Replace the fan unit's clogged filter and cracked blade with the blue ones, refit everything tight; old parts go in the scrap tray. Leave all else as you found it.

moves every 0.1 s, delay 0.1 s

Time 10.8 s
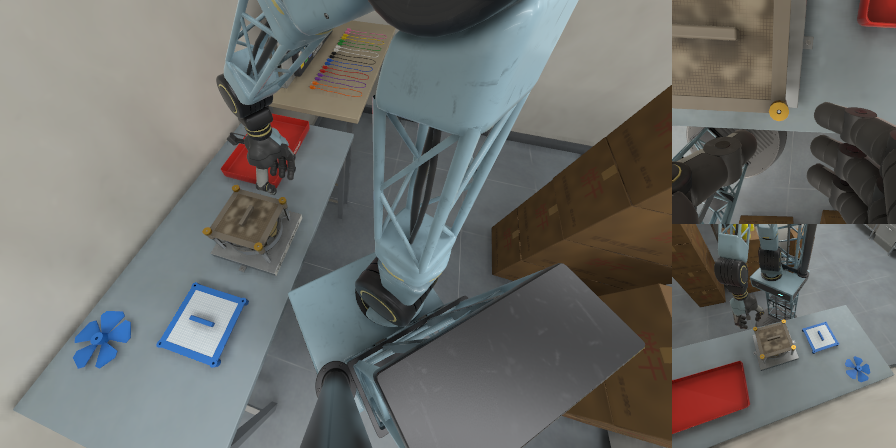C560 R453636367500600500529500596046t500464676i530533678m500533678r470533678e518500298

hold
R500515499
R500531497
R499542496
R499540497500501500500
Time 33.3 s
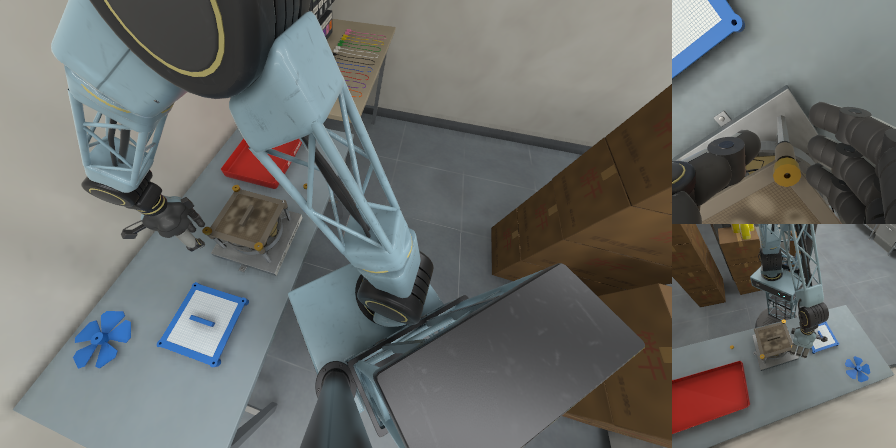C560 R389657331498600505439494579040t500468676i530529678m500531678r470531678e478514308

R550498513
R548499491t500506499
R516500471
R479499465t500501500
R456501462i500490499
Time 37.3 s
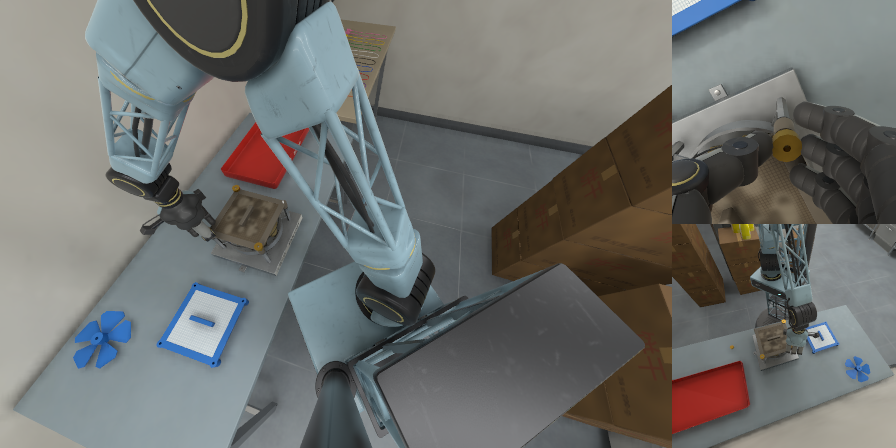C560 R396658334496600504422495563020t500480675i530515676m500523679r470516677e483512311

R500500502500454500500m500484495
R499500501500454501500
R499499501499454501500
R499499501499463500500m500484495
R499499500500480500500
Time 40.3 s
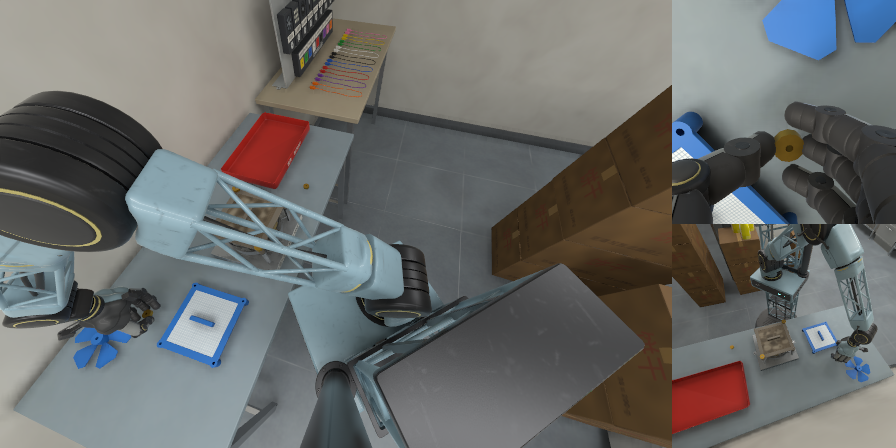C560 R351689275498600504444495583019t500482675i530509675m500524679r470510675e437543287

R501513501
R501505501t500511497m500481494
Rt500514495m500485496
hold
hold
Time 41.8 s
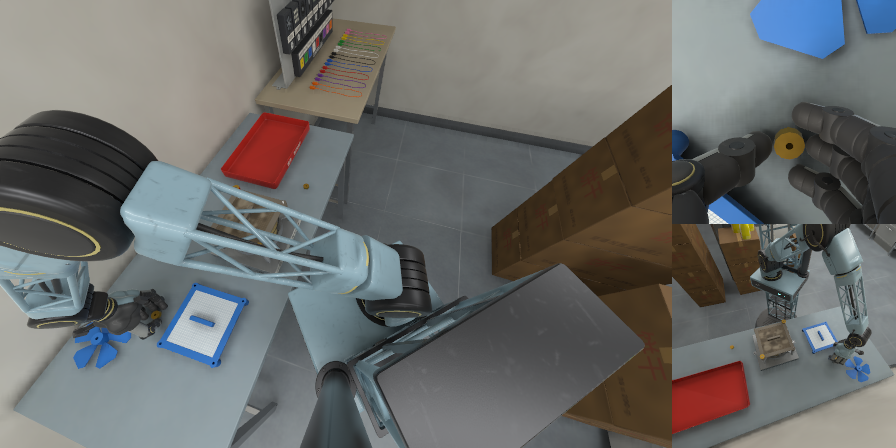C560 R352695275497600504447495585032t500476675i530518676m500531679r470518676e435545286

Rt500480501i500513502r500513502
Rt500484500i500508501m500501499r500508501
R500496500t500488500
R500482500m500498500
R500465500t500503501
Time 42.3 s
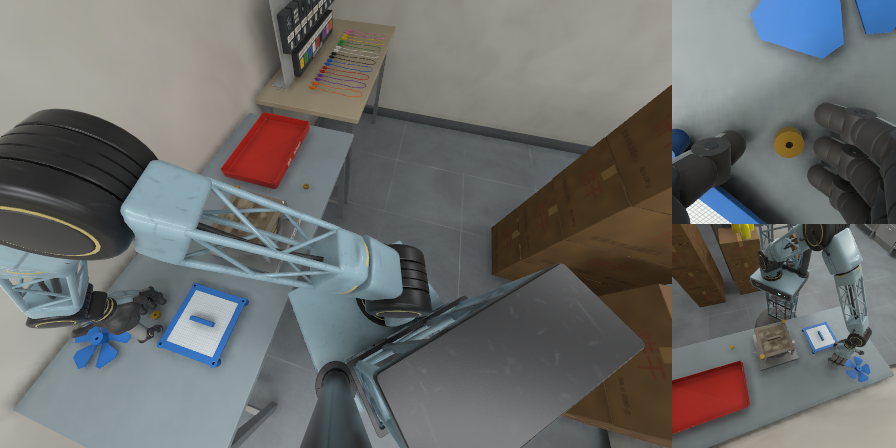C560 R352694275497600504447495585059t500454675i530534678m500536678r470534678e435545286

R501449501t500509501
R503440502500499500500t500510501
R508434504t500507500
R515434507500499499500
R525438513500499499500
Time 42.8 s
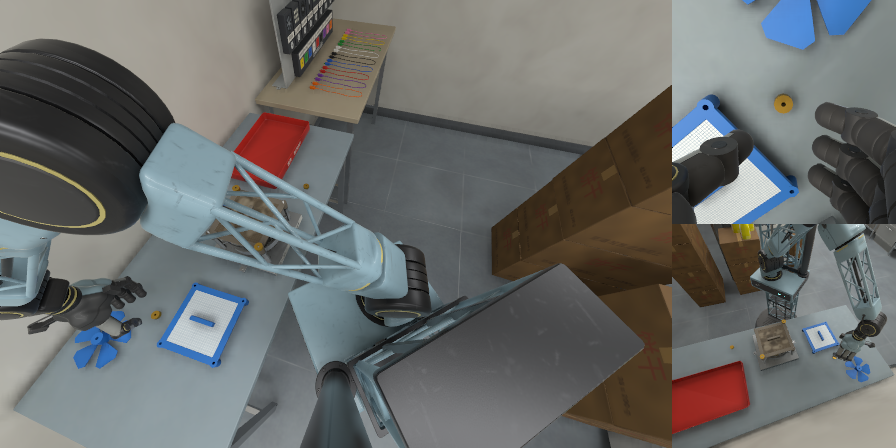C560 R354667276497600504446495584050t500462676i530534678m500535678r470534678e447532287

R535448519
R548463525500499499500
R556478529
R560491532500498499500
R562498533
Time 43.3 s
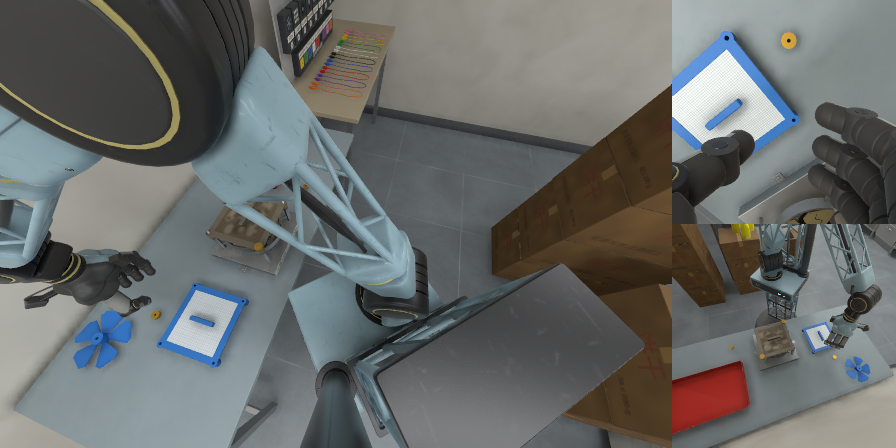C560 R375647288497600504445494583049t500463676i530534678m500535678r470534678e471515291

R562500533500499499500
R562500533
R562500533500499499500
R562500532
R561500532500499499500
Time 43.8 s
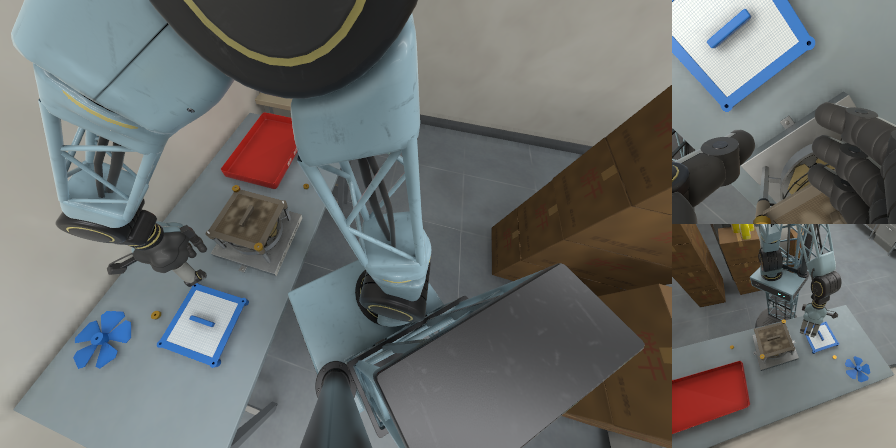C560 R406647304496600504443495582049t500463676i530534678m500535678r470534678e495505293

R560500532500499499500
R558501531
R551506527501499499500
R537516520501499499500
R522523512
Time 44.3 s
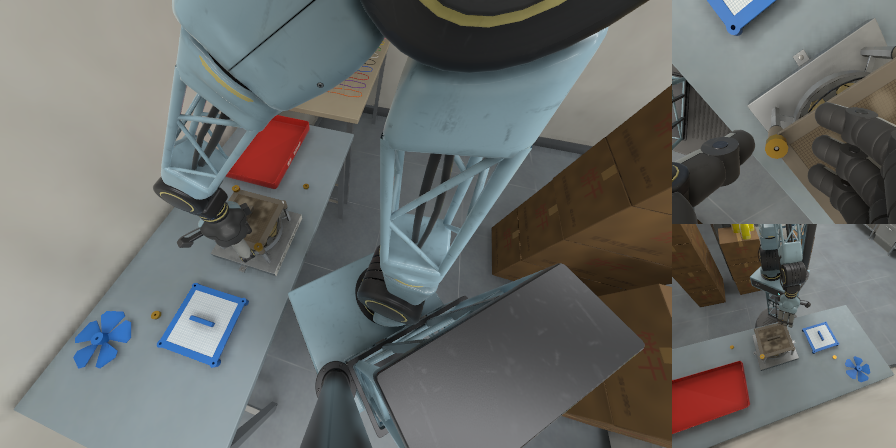C560 R435648319496600504441494581049t500463676i530534678m500535678r470534678e516500290

R509525506
R503519502
R500510500
hold
hold
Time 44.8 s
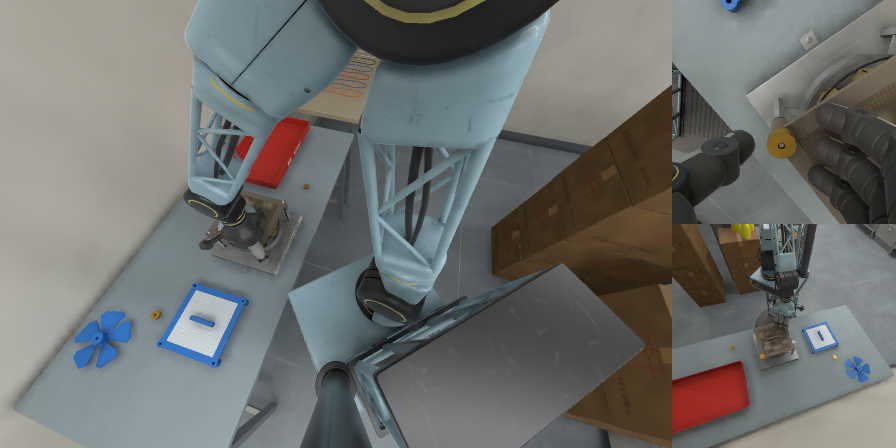C560 R439657321497600504441495581049t500463676i530534678m500535678r470534678e512501293

hold
R518499512t500501500i500499500m500499500r500499500
R534499520t500504500i500496500m500496500r500496500
R538499510t500503500i500499500m500498500r500499500
R525500490t500508498i500496499m500496499r500496499
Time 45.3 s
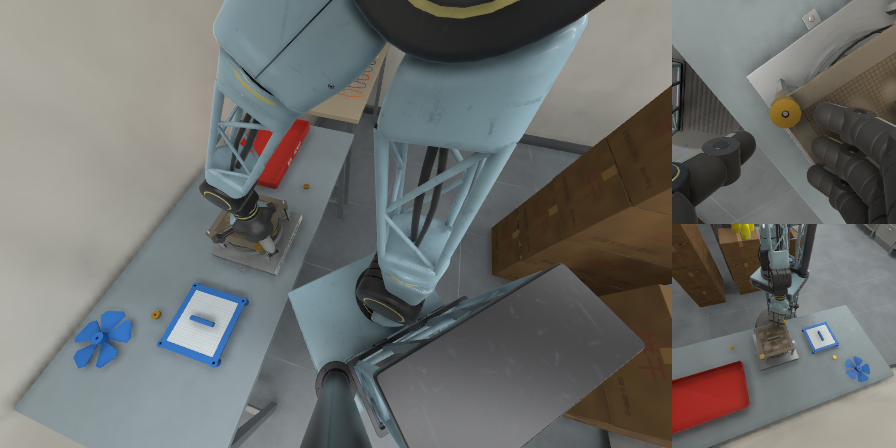C560 R447657326497600504441495581045t500464676i530532678m500533678r470532678e516500292

R496500475t500502500i500499500m500498500r500499500
R471500469t500504500i500497500m500497500r500498500
R456502465t500503500m500498500r500498500
R454503470t500504499i500493499m500496499r500497499
R466504499t500498500i500499500m500495499r500501500
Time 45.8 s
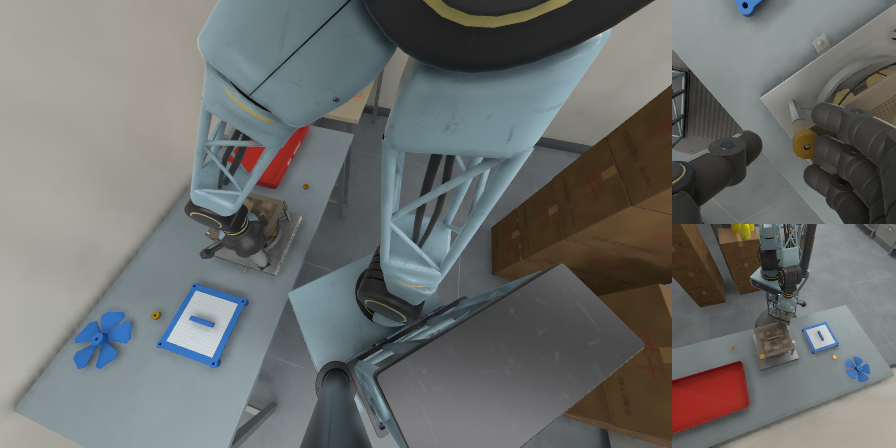C560 R440656314497600506442494581040t500470675i530530678m500533678r470533678e516500290

R482503532t500497501i500501500m500499500r500495500
R510502547r500499501
R535500539
R551499512
R548500490t500506499
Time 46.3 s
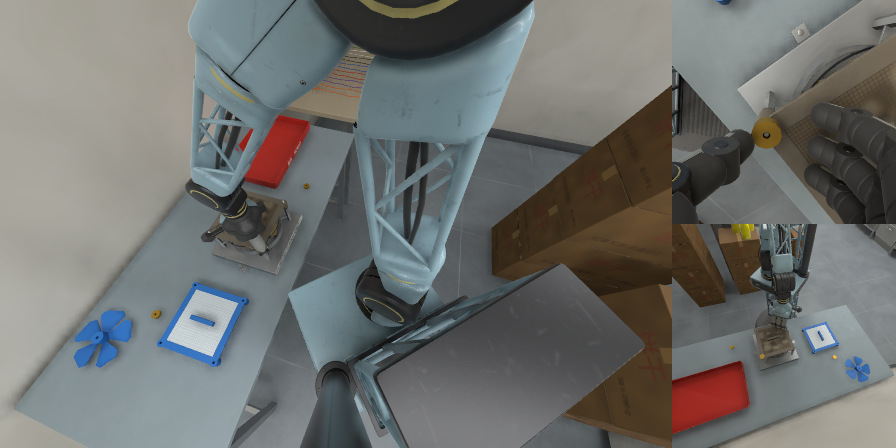C560 R441657327497600504441495581043t500464677i530530678m500530678r470530678e511501295

R515499471
R479499465t500501499
R456502465i500493500
R453503470i500493500
R466504498i500498500m500494500
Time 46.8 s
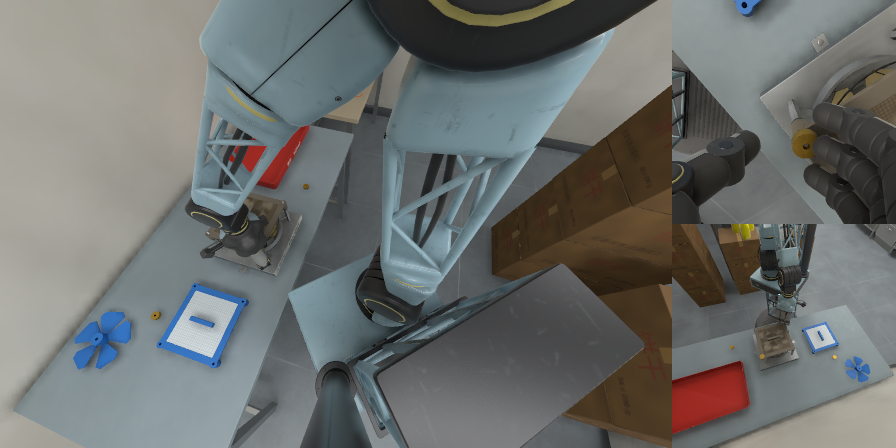C560 R440656314497600505442494581043t500467675i530531678m500533678r470532679e517500290

R482503531m500498500
R510503547i500501500
R535500538
R550499511t500502500
R547500489t500506500
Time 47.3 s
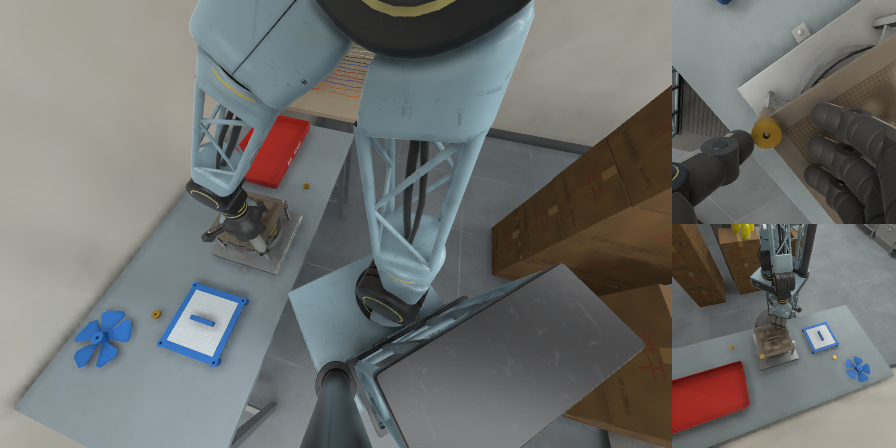C560 R441657327497600504441495581043t500464676i530530678m500530678r470530678e511501295

R515499471
R479499466t500501500
R457502465i500490498
R454502469i500490498
R466504497i500497499
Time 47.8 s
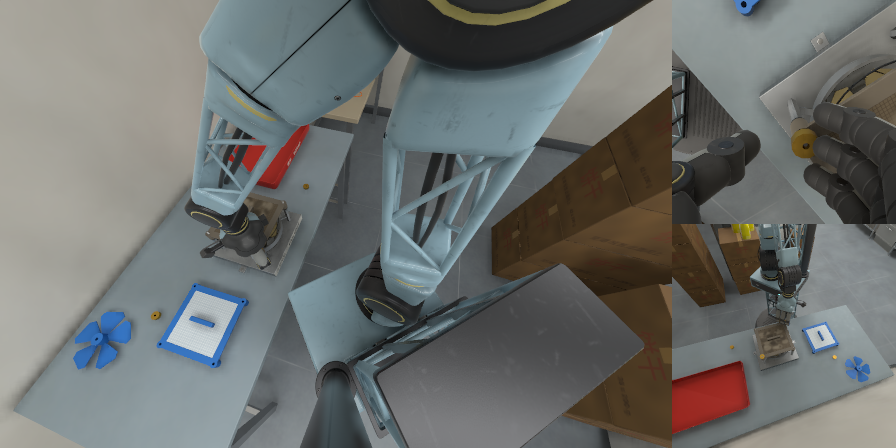C560 R440656314497600505442494581043t500467676i530531678m500534678r470532679e517500290

R481504531
R509503547i500501501
R535500538
R551498511
R547499489t500507499
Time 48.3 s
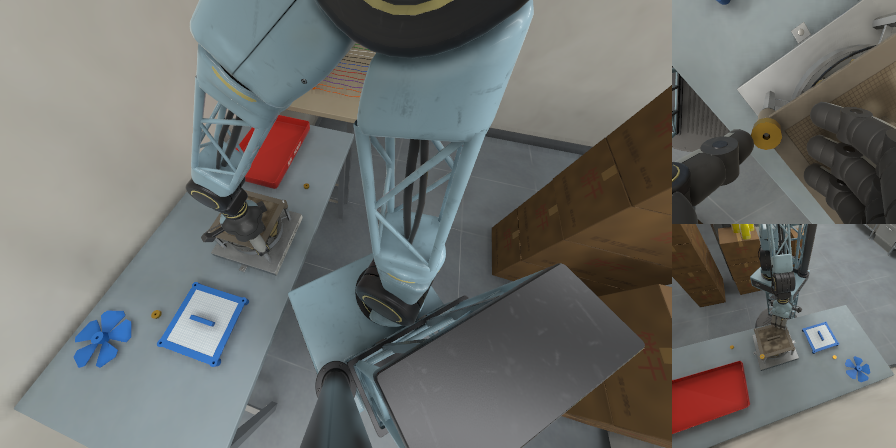C560 R441657327497600504441495581043t500464676i530530678m500530678r470530678e511501296

R514499471t500503500
R478500466t500501500
R457502465i500490498
R455502469i500489498
R466504497i500497499
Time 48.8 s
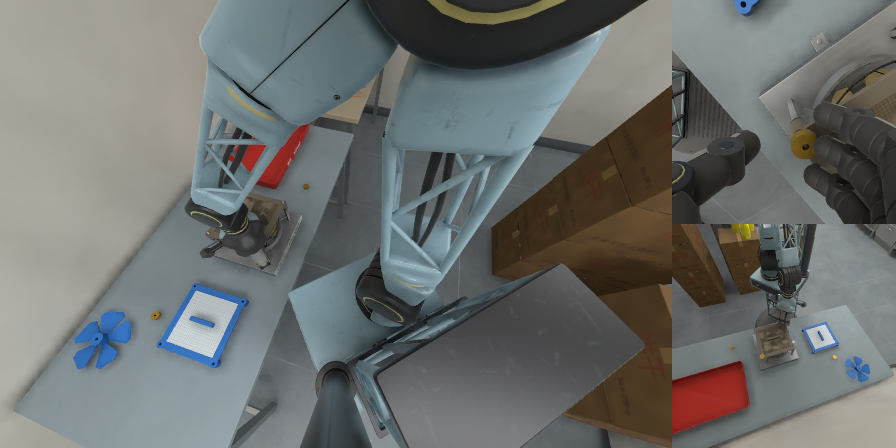C560 R439656314497600505442494581044t500467676i530532678m500534678r470532678e517500290

R481504531
R509503546i500501500r500497500
R535499538r500499500
R551498511
R547499489t500507499
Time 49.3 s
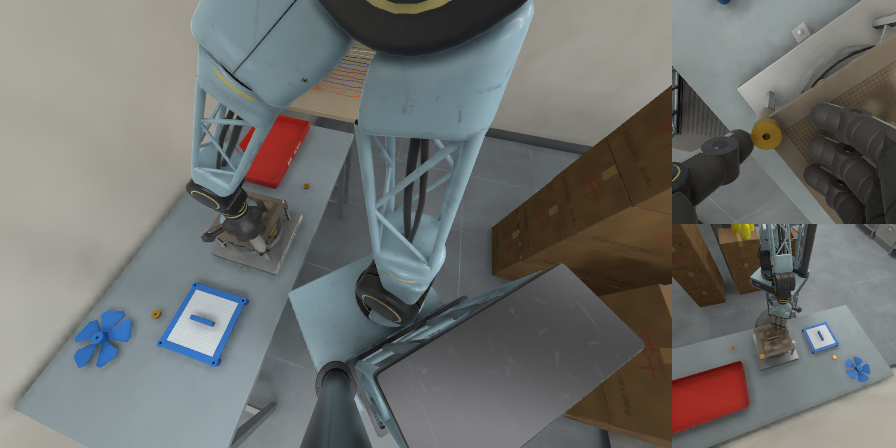C560 R441657327497600504441495581044t500464677i530530678m500530678r470530678e511501296

R514500471t500503499
R478500466t500501500
R457502464i500490499
R455501468i500489498
R466503497i500497500
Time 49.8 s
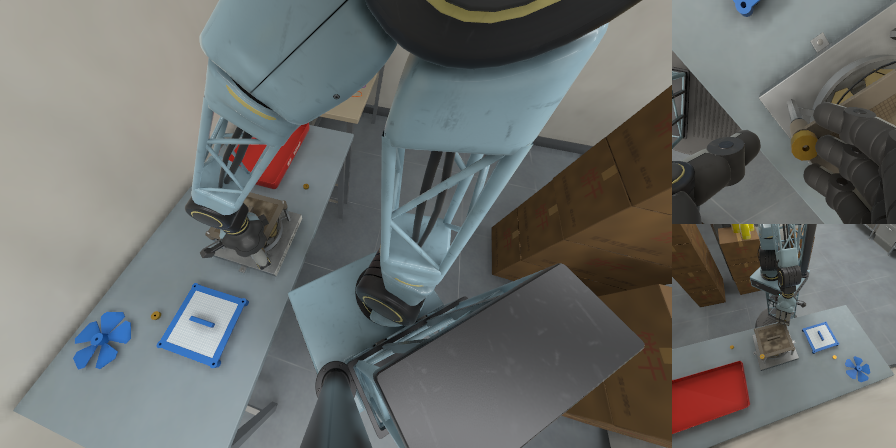C560 R440656314497600505442494581046t500467676i530532678m500536679r470532678e516500290

R481504531
R510503547i500501500r500496499
R535499538r500499500
R550498512
R546499490t500507498
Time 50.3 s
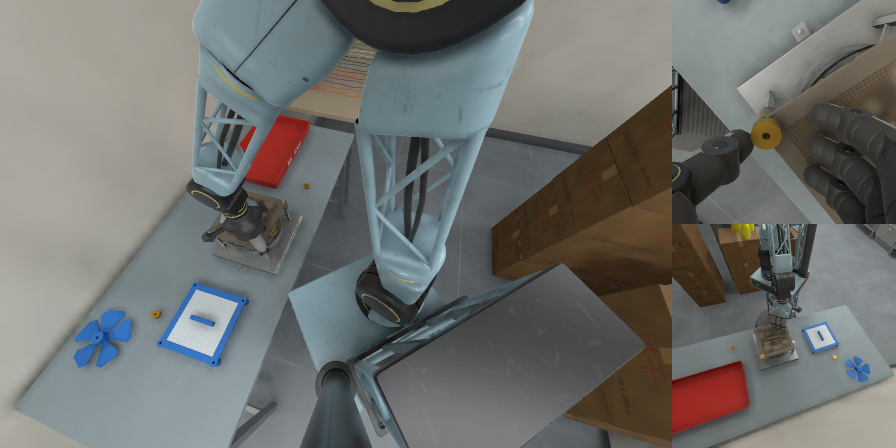C560 R441657327497600504441495581044t500464677i530530678m500530678r470530678e511501296

R514500472t500503499
R478499466t500501500
R456501464i500491499
R454501469i500489499
R468502497i500497500m500492499
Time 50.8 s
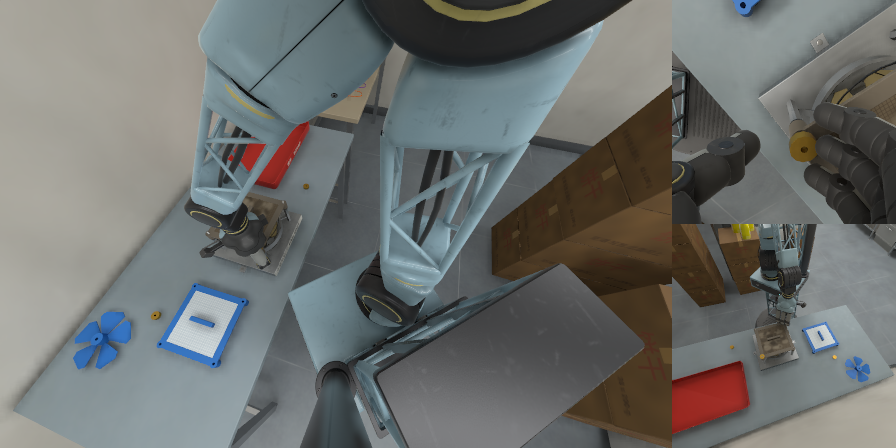C560 R439656314497600505442494581045t500467676i530532678m500535679r470533679e516500291

R484503529
R511502545i500501500m500499500r500495499
R531500537r500499499
R524499508i500501500
R504500485t500506499
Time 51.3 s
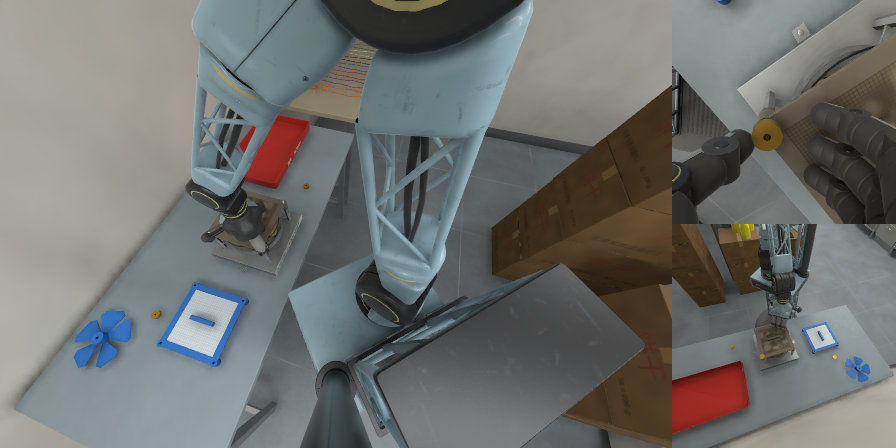C560 R440657327497600504441495581043t500464677i530530678m500530678r470530678e511501296

R494500480t500502499
R497499489
hold
hold
hold
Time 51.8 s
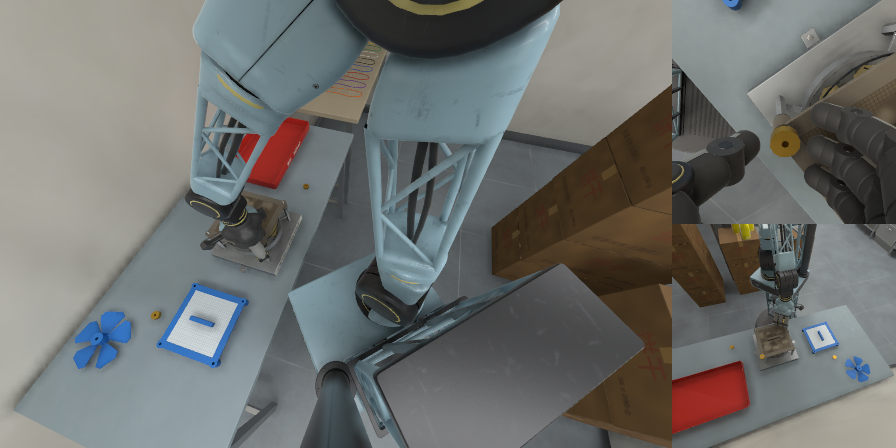C560 R440657321497600504441495581040t500467676i530530678m500530678r470531678e513500294

hold
R501502500t500501500i500498500m500498500r500499500
R501503499t500505500i500495500m500495500r500496500
R501503499t500508500i500491500m500492500r500492500
Rt500511500i500489500m500490500r500490500
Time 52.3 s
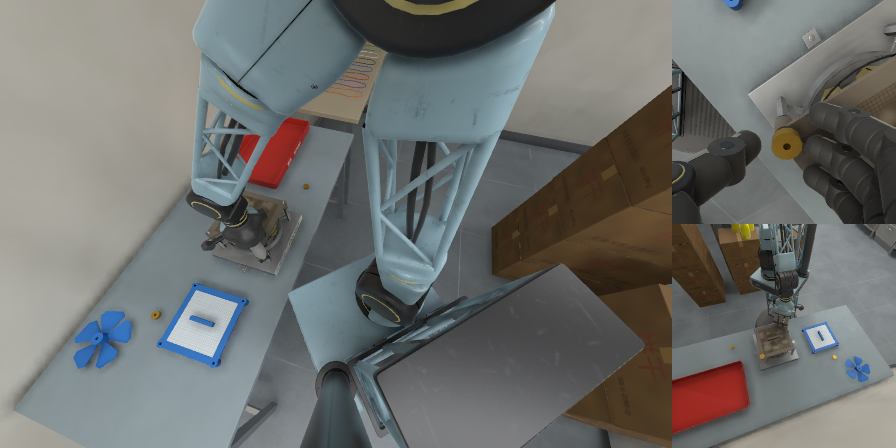C560 R440658321497600504441495581035t500469676i530528678m500527678r470529678e513500294

Rt500508500i500498500m500498500r500493500
Rt500502499i500500499m500499499r500501500
Rt500505497i500499498m500496498r500500499
R500500500500497500500t500510495i500494497m500493497r500497498
R500500500500485500500t500511495i500494498m500492497
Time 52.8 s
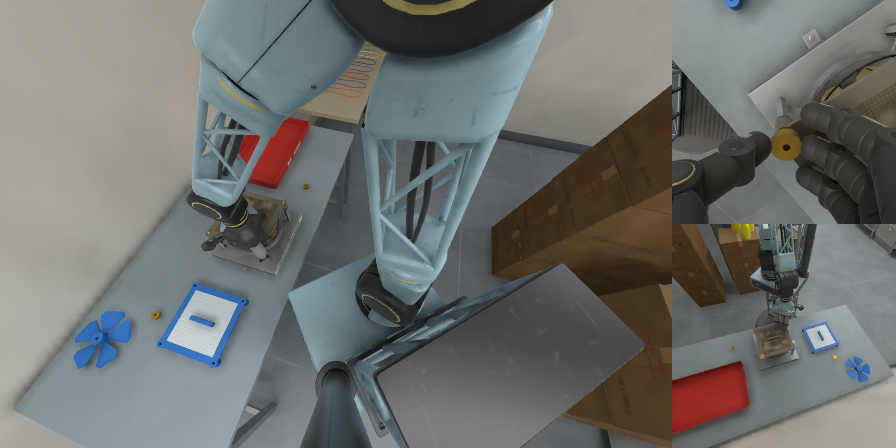C560 R440658321497600504441495581022t500478674i530521677m500524678r470522677e513500294

R500499500500471500500t500511497i500494499m500490498r500494499
R501499501500463500500t500509497m500489497
R500499501500462500500i500497500m500488497
R500500501500462500500t500509497i500497500m500486496r500498500
R500500501499461500500r500498500
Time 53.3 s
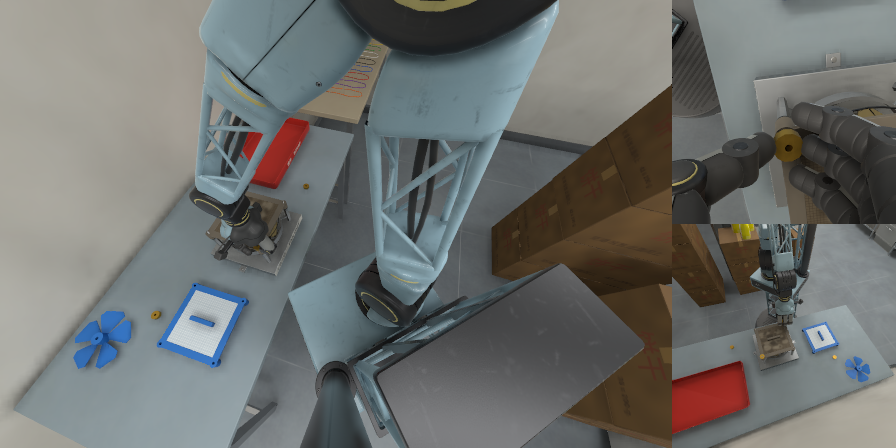C560 R440658321495600502408495539020t500481673i530514675m500524678r470516676e514500295

R500500501499461500500
R500500501500461500500t500510497i500499500m500486496
R499499500500464500500i500499500m500485496r500499500
R500499500500477500500
R499500500t500511497i500499500r500499500
